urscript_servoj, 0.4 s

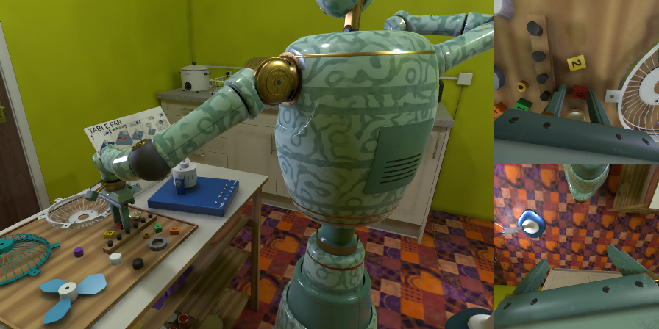R joints 49 118 -25 136 -96 110 -151, 235 -399 402, 0 0 -100, 57 82 1, 110. L joints 2 61 -5 76 90 -91 -48, 337 585 31, 0 -1 -100, 90 43 -1, 40. Torso joints 397. Base. Camera -585 618 573, 82 -42 -38, -46 -89 0
servoj([0.8634, 2.0510, -0.4433, 2.3821, -1.6780, 1.9278, -2.6320]) # right
rq_move(0) # right
servoj([0.0275, 1.0612, -0.0904, 1.3266, 1.5763, -1.5849, -0.8340]) # left
rq_move(163) # left
set_torso([0.397])
set_base([0.000, 0.000, 0.0000])

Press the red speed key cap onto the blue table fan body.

servoj([0.0311, 1.0457, -0.0966, 1.3141, 1.5526, -1.5641, -0.8473]) # left
set_base([0.000, 0.000, 0.0002])
